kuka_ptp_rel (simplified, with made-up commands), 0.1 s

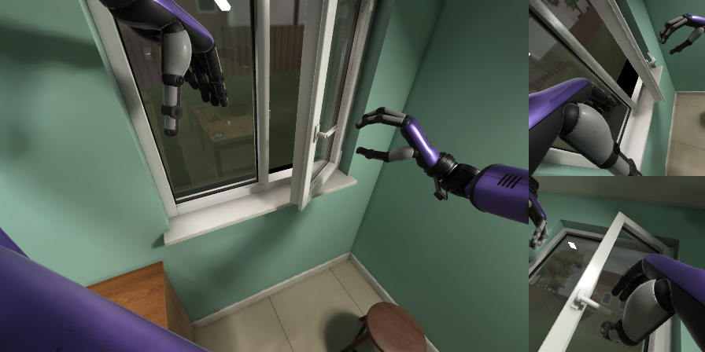R joints 85 28 -109 60 -129 -57 -126, 953 -42 1463, 22 94 -27, 21 23 95, 71, tips 26 33 217, 37 130 219, 7 130 219, -22 131 213, -48 134 191. L joints -1 128 35 128 108 -65 58, 552 369 1651, 0 0 -100, -100 0 0, 168, tips 26 19 216, 37 -182 218, 7 -183 219, -22 -184 213, -49 -181 180. Torso joints 783. Camera 118 32 1836, 75 29 -59, 36 -93 -1

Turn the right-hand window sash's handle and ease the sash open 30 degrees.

END
